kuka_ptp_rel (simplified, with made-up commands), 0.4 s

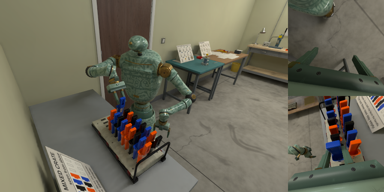R joints 99 11 -70 86 -127 84 -14, 580 91 1017, 29 55 -79, 89 -46 0, 35. L joints 9 55 -31 116 70 -94 68, 339 327 627, 0 0 -100, 0 100 0, 110. Torso joints 228. Base. Camera 1264 505 1515, -81 -31 -49, -39 92 6

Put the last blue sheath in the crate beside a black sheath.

R: PTP_REL {A1 -2.21, A2 -1.24, A3 -1.27, A4 -1.40, A5 -1.47, A6 -2.22, A7 0.87}
R: GRIP(29.8)
